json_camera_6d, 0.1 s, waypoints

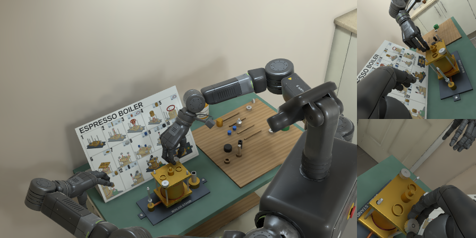R -10 140 1544, 4 76 65, -76 44 -47, 15, tips 13 31 124, 25 62 126, 6 61 125, -10 40 61, -21 40 55. L -256 246 1363, 24 57 79, -60 73 -34, 96, tips 15 12 123, 21 -106 124, 4 -106 125, -13 -107 122, -28 -104 102. Base. Camera 1281, -6 -75 -66
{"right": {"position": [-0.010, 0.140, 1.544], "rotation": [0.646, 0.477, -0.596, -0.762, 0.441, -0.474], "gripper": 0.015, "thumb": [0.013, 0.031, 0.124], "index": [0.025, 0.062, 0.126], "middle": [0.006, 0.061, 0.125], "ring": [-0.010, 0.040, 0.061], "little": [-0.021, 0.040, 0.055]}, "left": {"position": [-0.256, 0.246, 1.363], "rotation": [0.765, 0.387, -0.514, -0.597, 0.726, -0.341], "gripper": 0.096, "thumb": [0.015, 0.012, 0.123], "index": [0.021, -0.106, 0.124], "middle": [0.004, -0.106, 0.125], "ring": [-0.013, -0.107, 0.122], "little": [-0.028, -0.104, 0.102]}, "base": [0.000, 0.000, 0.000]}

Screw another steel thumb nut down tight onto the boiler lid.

{"right": {"position": [-0.009, 0.140, 1.542], "rotation": [0.389, 0.594, -0.704, -0.921, 0.278, -0.274], "gripper": 0.001, "thumb": [0.018, 0.047, 0.119], "index": [0.022, 0.051, 0.123], "middle": [0.006, 0.055, 0.123], "ring": [-0.010, 0.041, 0.058], "little": [-0.021, 0.040, 0.054]}, "left": {"position": [-0.257, 0.246, 1.363], "rotation": [0.771, 0.383, -0.510, -0.591, 0.730, -0.345], "gripper": 0.096, "thumb": [0.015, 0.012, 0.123], "index": [0.021, -0.106, 0.124], "middle": [0.004, -0.106, 0.125], "ring": [-0.013, -0.107, 0.122], "little": [-0.028, -0.104, 0.102]}, "base": [0.000, 0.000, 0.000]}
